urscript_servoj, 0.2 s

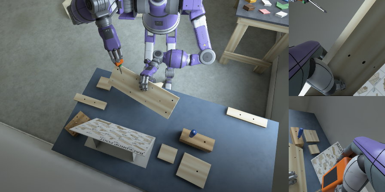R joints 141 41 -67 90 92 -95 28, 516 -135 522, 0 0 -100, 91 42 0, 34, tips -1 20 122, 18 65 124, 5 71 125, -10 75 122. L joints 78 27 -89 119 -41 -75 75, 520 -50 205, 83 -10 -54, -48 34 -80, 12, tips 16 -31 125, 20 -58 125, 3 -57 124, -13 -55 121. Torso joints 420. Base. Camera 1005 95 1194, -40 -12 -91, -12 99 -8
servoj([2.4609, 0.7133, -1.1766, 1.5754, 1.6076, -1.6533, 0.4896]) # right
rq_move(166) # right
set_thumb([-0.001, 0.020, 0.122]) # right
set_index([0.018, 0.065, 0.124]) # right
set_middle([0.005, 0.071, 0.125]) # right
set_ring([-0.010, 0.075, 0.122]) # right
servoj([1.3611, 0.4702, -1.5597, 2.0777, -0.7178, -1.3032, 1.3089]) # left
rq_move(223) # left
set_thumb([0.016, -0.031, 0.125]) # left
set_index([0.020, -0.058, 0.125]) # left
set_middle([0.003, -0.057, 0.124]) # left
set_ring([-0.013, -0.055, 0.121]) # left
set_torso([0.420])
set_base([0.000, 0.000, 0.0000])

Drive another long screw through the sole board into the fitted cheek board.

servoj([2.4620, 0.7132, -1.1765, 1.5768, 1.6078, -1.6547, 0.4907]) # right
rq_move(206) # right
set_thumb([0.019, 0.072, 0.098]) # right
set_index([0.020, 0.037, 0.111]) # right
set_middle([0.005, 0.053, 0.118]) # right
set_ring([-0.009, 0.068, 0.120]) # right
servoj([1.4301, 0.4200, -1.4861, 2.0740, -0.4004, -1.3556, 1.1595]) # left
rq_move(255) # left
set_thumb([0.018, -0.084, 0.091]) # left
set_index([0.019, -0.031, 0.110]) # left
set_middle([0.004, -0.048, 0.120]) # left
set_ring([-0.011, -0.047, 0.117]) # left
